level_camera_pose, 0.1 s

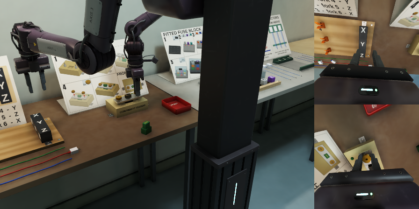R -98 521 1199, 1 100 0, 26 0 -96, 25. L -456 412 994, 0 100 0, 84 0 55, 36. Base. Camera 602, -1 44 90, 100 1 0
R476630550501600500526500404025 L386603498500600500584500555036 B500500500

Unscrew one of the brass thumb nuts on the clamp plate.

R475630550500600500494500400040 L386603499
